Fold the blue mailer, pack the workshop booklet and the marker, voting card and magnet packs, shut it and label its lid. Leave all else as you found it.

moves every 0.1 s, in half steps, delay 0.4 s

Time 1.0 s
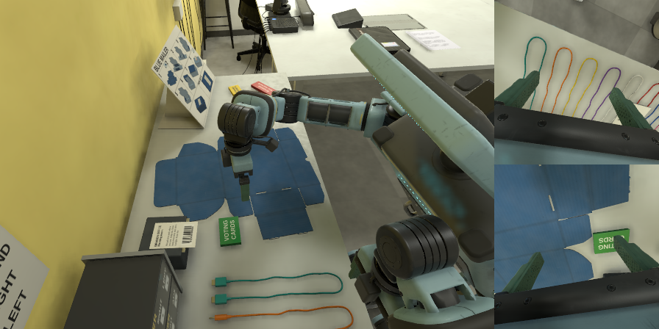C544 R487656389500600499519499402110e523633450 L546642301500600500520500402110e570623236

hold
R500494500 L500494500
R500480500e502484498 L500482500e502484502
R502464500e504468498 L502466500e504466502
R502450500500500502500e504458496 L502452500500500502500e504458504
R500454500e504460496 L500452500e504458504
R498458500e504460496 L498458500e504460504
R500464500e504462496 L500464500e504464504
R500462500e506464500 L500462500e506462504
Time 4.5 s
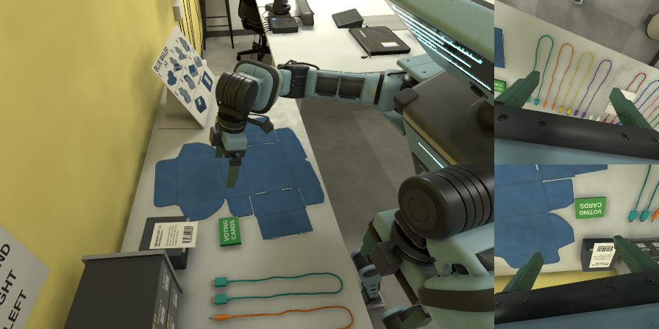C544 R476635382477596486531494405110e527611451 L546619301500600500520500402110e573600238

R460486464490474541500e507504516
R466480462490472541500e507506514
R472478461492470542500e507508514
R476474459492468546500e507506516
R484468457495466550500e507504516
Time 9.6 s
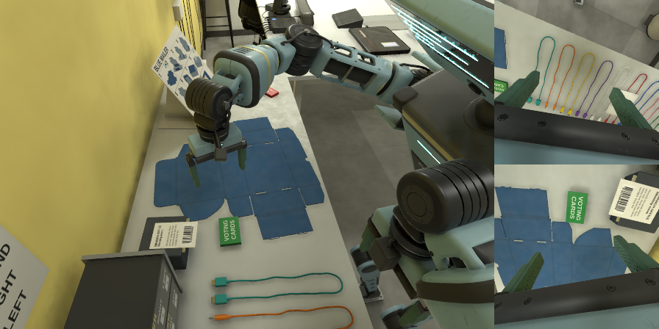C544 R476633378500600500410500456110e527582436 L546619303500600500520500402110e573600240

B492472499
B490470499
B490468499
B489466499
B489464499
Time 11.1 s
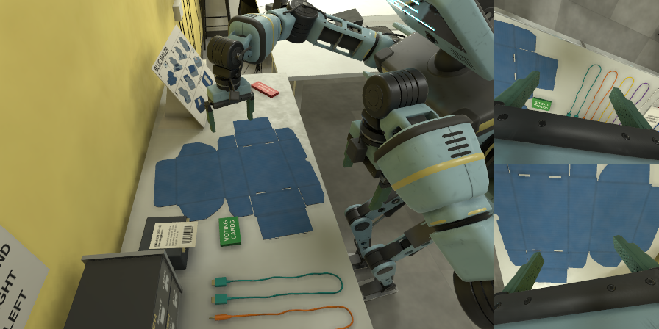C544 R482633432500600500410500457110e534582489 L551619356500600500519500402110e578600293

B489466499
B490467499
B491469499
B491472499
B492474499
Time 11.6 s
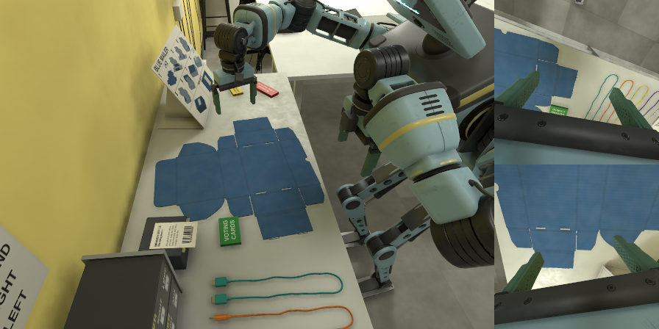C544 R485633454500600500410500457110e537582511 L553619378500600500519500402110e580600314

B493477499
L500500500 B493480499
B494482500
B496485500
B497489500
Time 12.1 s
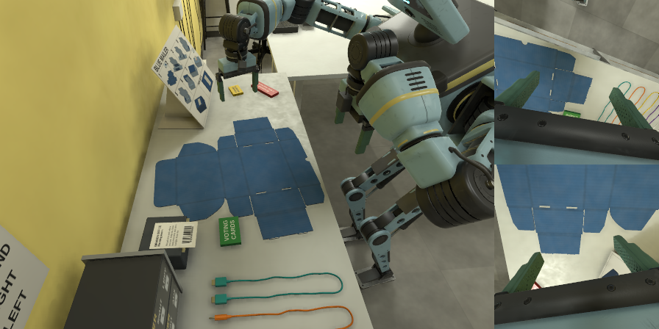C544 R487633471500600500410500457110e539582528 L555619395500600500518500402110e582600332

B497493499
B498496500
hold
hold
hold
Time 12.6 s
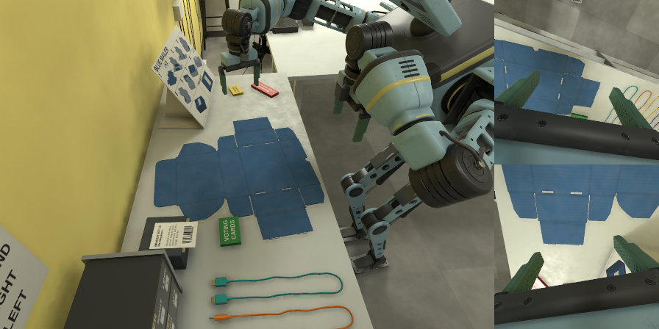C544 R488633481500600500409500458110e540582538 L556619405500600500518500402110e582600341

R505516488498502500490 L482512497500474498500e510480494
R513530475498506500500 L466524496500446496500
R515538471498506498500e498508494 L458528492502436496500e522454491
R513538471496506498500e494516492 L456528492504438496500e526440491
R515536471496506498500 L456524492504436498500e512468497
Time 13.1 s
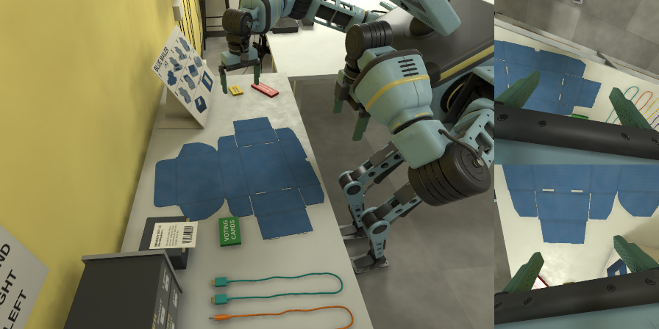C544 R488633482500600500409500458110e541582539 L557619406500600500518500402110e583600342

R515538471496506498500 L458528494502436498500e498498502
R512534469496506500500 L456528492502436500500
R515538471498506500500 L456528492502436500500
R515536471498506500500 L458528492504436498500
R515536471496506498500 L458526492504436498500
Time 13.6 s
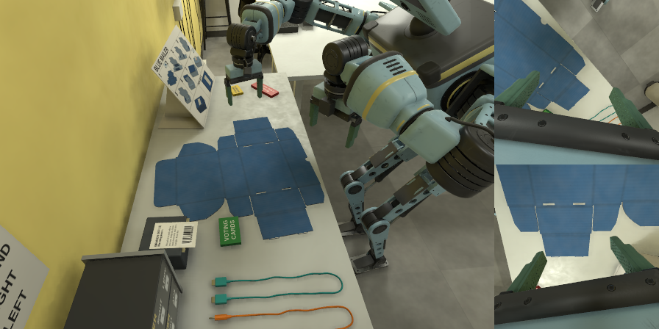C544 R492643475502600497407500462100e539585537 L546626404503600503567500426110e586590341

R515538471496506498500 L456528494504436500500
R515536471496506498500 L456528494504438502500
R515536471496508498500 L458528492504436502500e494506504
R513536471496508500500 L458528492502436502500e492504506
R515536471498506500500 L456526492502438502500e488512507
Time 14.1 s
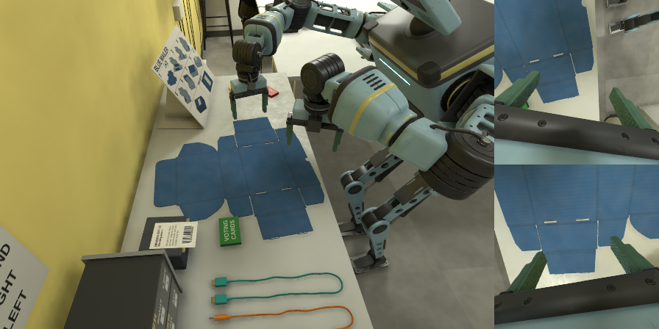C544 R496653467502600494405500468100e538589534 L534634401502600507598499478110e584593342

R515536471498506498500e497508490 L456528492504438502500e488520507
R515536471496506498500e497516484 L456528492504436502500e494512504
R513536471496506500500 L458528492502436502500
R515536471496506500500 L458526494502436504500
R515538471498506498500 L458530494502436504500
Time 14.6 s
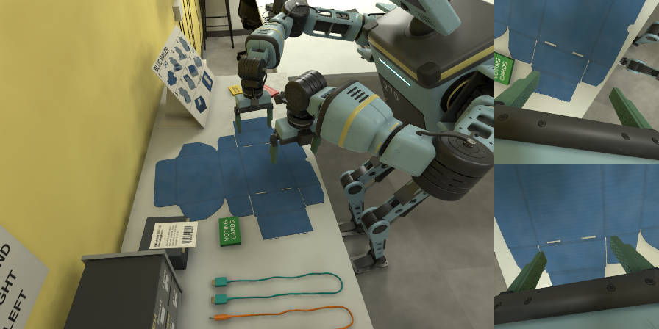C544 R499663459502600491403500474100e536595530 L522641399496599510593500536110e582596343

R515536471498506498500 L456528492502436504500
R513536473496506500500 L456528492502436504500
R507536484 L456528492500436504500
R504536494 L458528492500436502500
R500528500 L458528494500438504500
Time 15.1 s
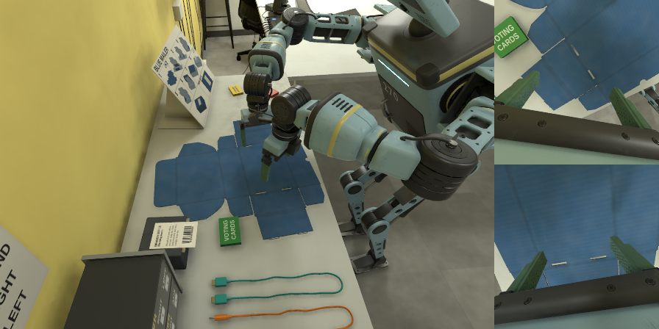C544 R503672451503599488402500480100e536599525 L510649397488599508556500583110e579599346

R500520502 L460526494500440504500
R500516500 L474516495500462502500
R500520500
hold
hold
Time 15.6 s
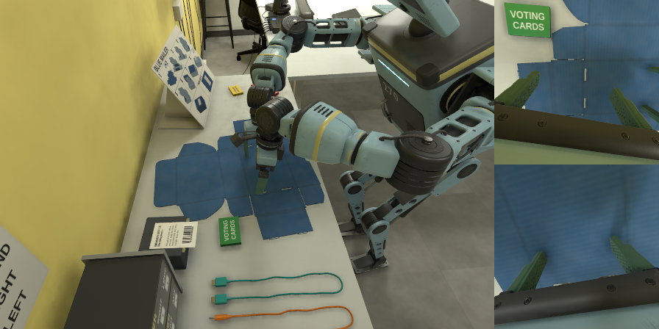C544 R505682447502599486402500482100e535605522 L498656394482598500499500600110e573602353

hold
hold
hold
hold
hold
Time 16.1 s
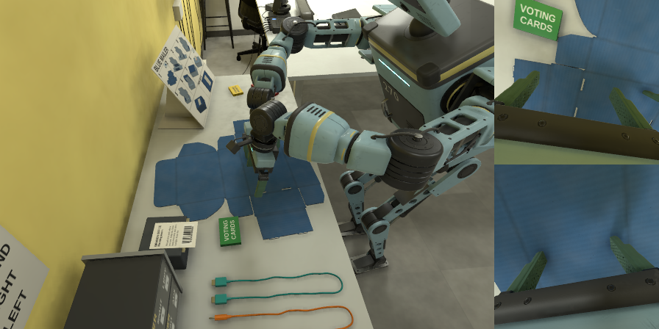C544 R505682447502599486402500482100e535605522 L495658394481598497483500598110e571603355

L496502498
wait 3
L498502500
R502520502
R513520515
R526520531
R532520540
R534520544
R534520544
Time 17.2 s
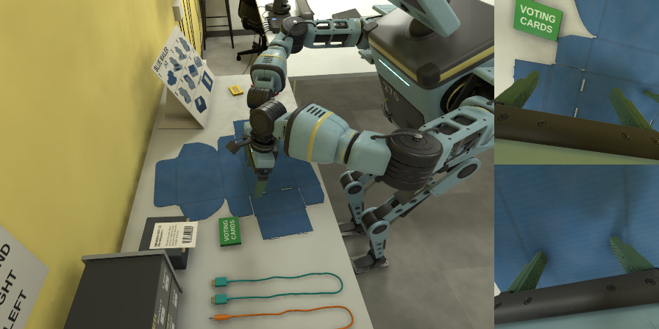C544 R505682447502599486402500482100e535605522 L495658394481598497483500598110e571603355

R532520542
R522520531
hold
R506520510
hold
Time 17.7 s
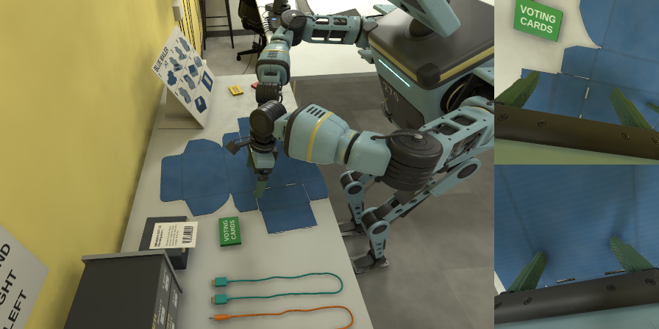C544 R512682456502599486402500483100e536603532 L495658393481598497483499598110e571603355

R504520508 L498502502
R504522508 L496506504
R504524508 L494512504
R510524509 L494516504
R519524513 L494516506
R525524513e502496508 L494516506
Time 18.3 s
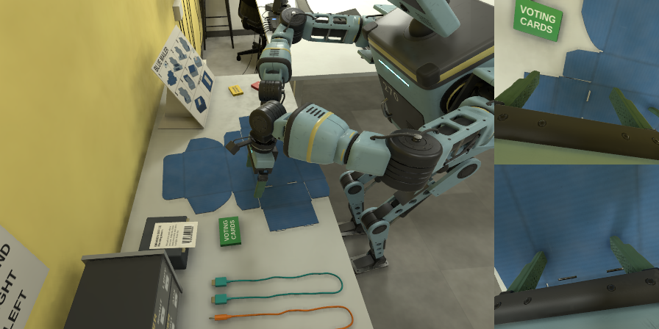C544 R514682458502599485401500483100e536602535 L495658394481598497483500598110e571603356

R525520513 L494514506
R518496509 L494514506
R507470514500500500507 L496518506
R484464545486500499500 L494514506
R470480584474500495500 L496514506
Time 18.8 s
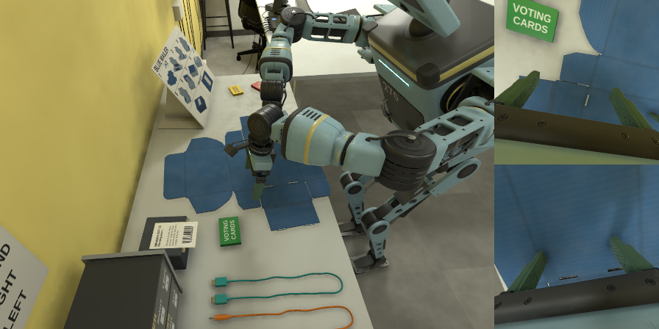C544 R516682459502599485401500483099e536601536 L494662395481598497483500598110e570605357

R463496606468500494500 L494514508
R461496608466500494500 L494514506
R461498606466500494500e555534607 L496516504
R465500598470500496500 L496516504
R477510561480500497500 L494514506
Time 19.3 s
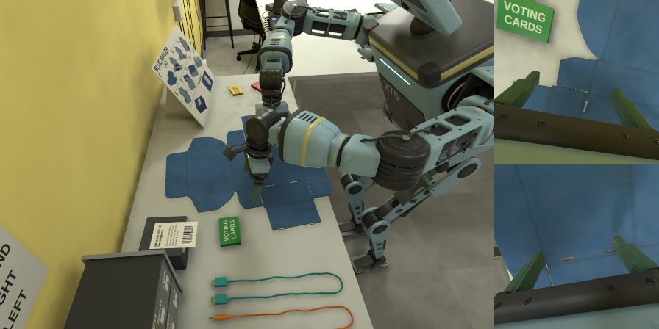C544 R515677469504597477402500483106e539600550 L492666396481598497483500598110e569606359

R493522522 L494514506
R500528500 L496516504
R500530496 L496516504
R500528498 L496516506
R500530502 L494514506
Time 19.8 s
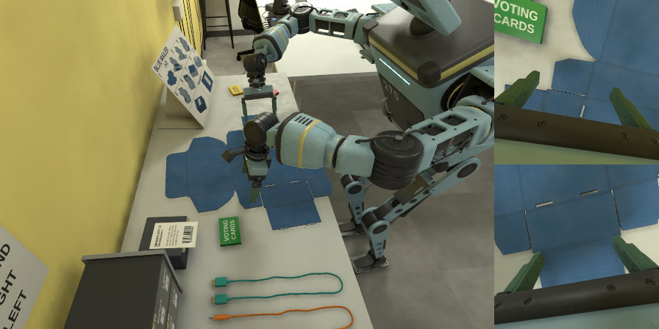C544 R506677494509587451402500482106e552609576 L491670398481598497483500598110e568608361

R500532502 L494510502
L496506500
hold
hold
hold
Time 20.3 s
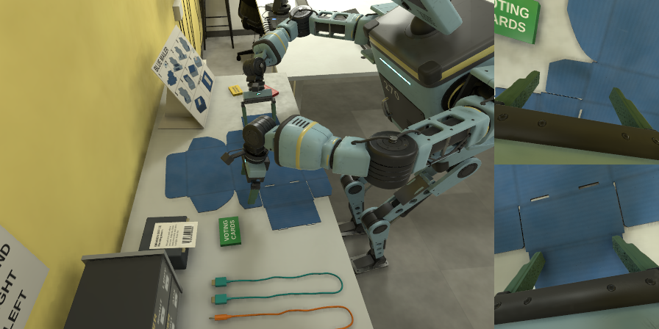C544 R505681494509586450402500482106e552612575 L490674399481598497483500599110e567611364

hold
hold
L494502502
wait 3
R500536502 L494524500
R500540502 L494544500502502500500
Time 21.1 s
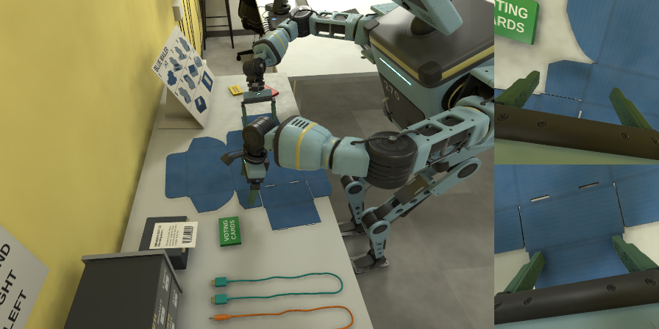C544 R505681494509586449402500482106e552612575 L490674400481598497483500599110e566611364

R500542502 L494544500
L494530498
L496526500
L496524500
L496522500500500500497
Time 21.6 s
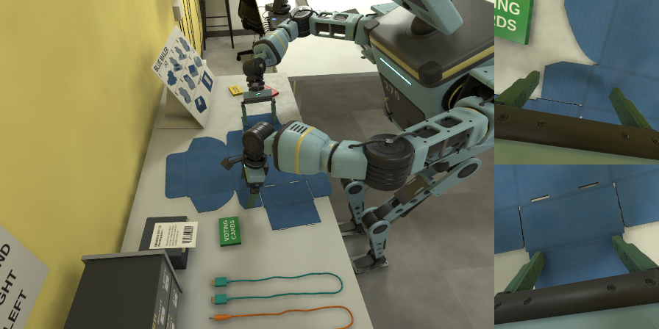C544 R505681494509586449402500482106e552612575 L490680400481598498484499599110e566613365

hold
L496522500500500498497
hold
L496522498500500498497
hold
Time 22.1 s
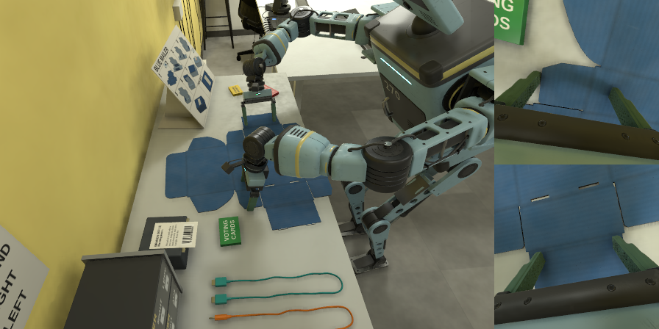C544 R505681494509586449402500482106e551612575 L489682400480598498484499599108e566616365

L496522500498500498497
hold
L496522502500500498497
hold
L496522502498500498497
hold
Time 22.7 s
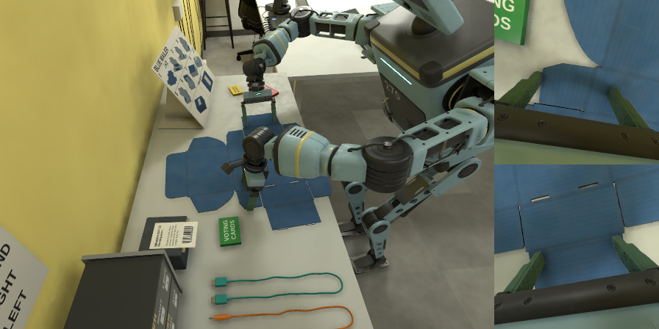C544 R505681494509586449402500482106e551612575 L489682399480598498483499599104e566616365

L496522502500502500497
hold
L496522504498500498497
hold
L496522504500500498497
hold
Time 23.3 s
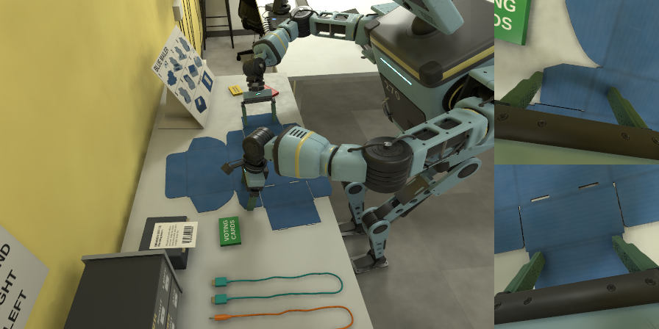C544 R505681494509586449402500482106e551612575 L489682399480598498483498599101e566616364

L496522506498502498497
L496522506498502498497
hold
L496522506500502498497
hold
L496522506498502500497
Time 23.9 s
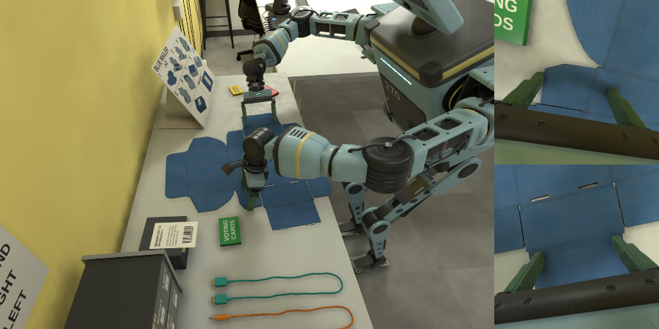C544 R505681494509586449402500482106e551612575 L489682399481598498483499599099e566616365

L496522506498502500497
hold
L496522508500502498497
hold
L496522508500502498497
L496522508500502498497
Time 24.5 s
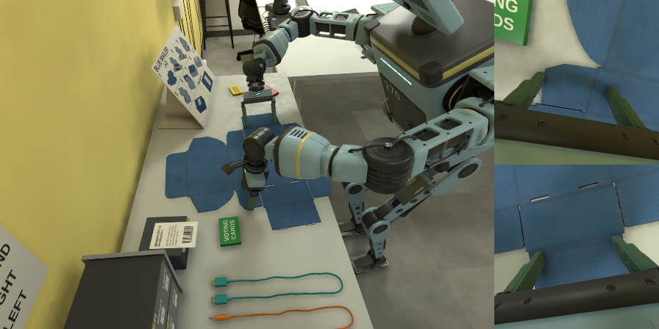C544 R505681494509586449402500482106e551612575 L490682399480598498483499599097e567616364

hold
L496522508500502498497
hold
L494522508500502498497
L494522508500502498497
hold
L496522508498502500497
hold
L496522508500502498500
hold
L494522508500502498497
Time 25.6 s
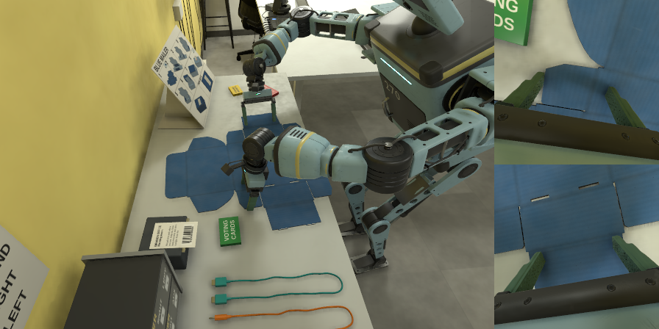C544 R505681494509586449402500482106e551612575 L490682398481598498483499599096e566616365

L494522508500502498497
hold
L497522510498502500497
hold
hold
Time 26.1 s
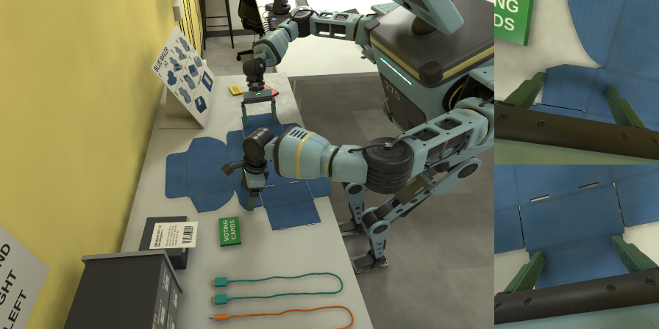C544 R505681494509586449402500482106e551612575 L490682398481598498483499599096e567616364

hold
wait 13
L496522508486502497500
L496520508474502493500
L496518508466502492500
L497516510464502492497
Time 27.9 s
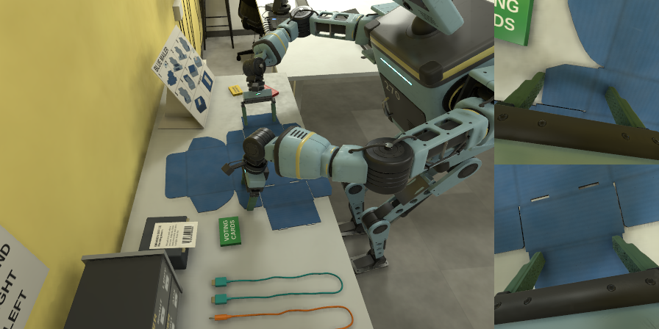C544 R505681494509586449402500482106e551612575 L490682398480598498483499599096e567616364

L497514512464502492497
L495514512464502492497
L495514514464502492497
L495514516464502494497
L495516516466504494497
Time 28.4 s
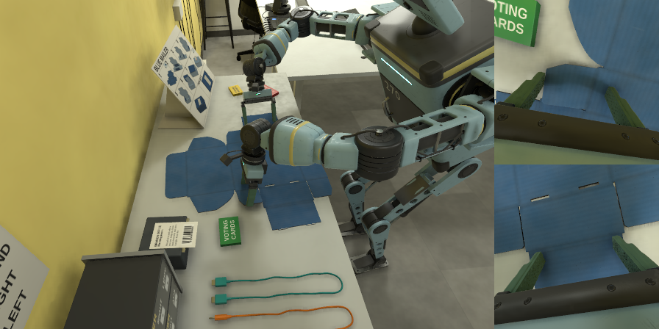C544 R505681494509586449402500482106e551612575 L489679399484596479483519597095e563613373

L495518518470502494497
L495520514480502493497
L497526510492502496497
L496528508
L496528508502502498497
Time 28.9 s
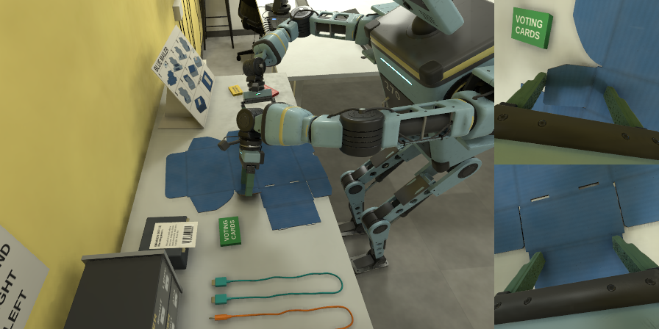C544 R505681494509586449402500482106e551612575 L489675401488586450484548586090e558611389

hold
L496530508502502498497
hold
L496530506502502498497
hold
hold
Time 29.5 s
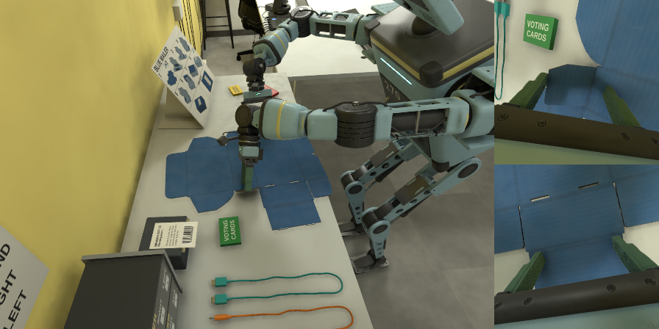C544 R505681494509586449402500482106e551612575 L489674402490580441485557581087e558612396

hold
L496510504540502504513
L494488500577502508500
L496478490587500510497
L499482472582498508472
L502500464578500500500
L500508460578502492468
L498516466576506488500
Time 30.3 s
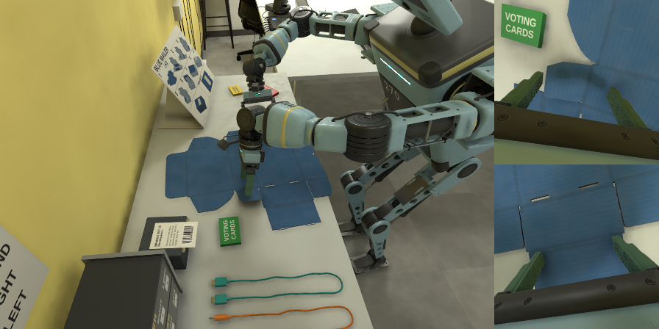C544 R505681494509586449402500482106e552612575 L489673402486595472485526595100e560609381

L497520474572508488480
L497518486562510489500
L494512500546508494500
L493508512536508496482
L493502516526506497500
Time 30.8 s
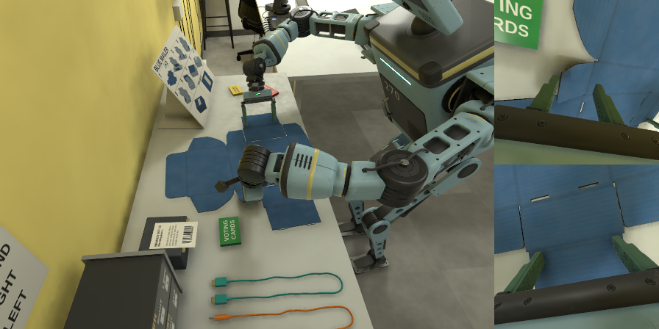C544 R505681494509586449402500482106e552612575 L490674393490591541486458590047e571618357

L493498520516502499476
L493498516
L495500510
L494504508
hold
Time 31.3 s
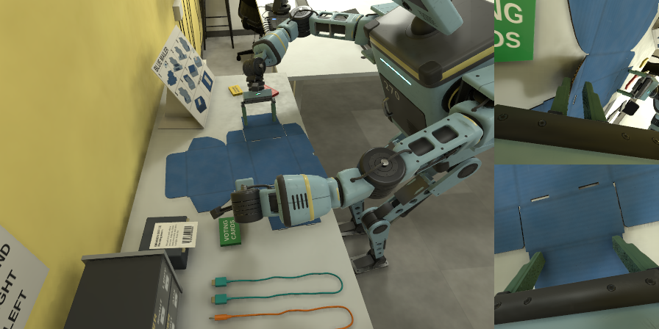C544 R505681494509586449402500482106e552612575 L490675394497570571489429570013e567626368

L496502506498500508500
L500498506497500518500
L504496506497500524500
L504496506497500524500
L504496506497500524500
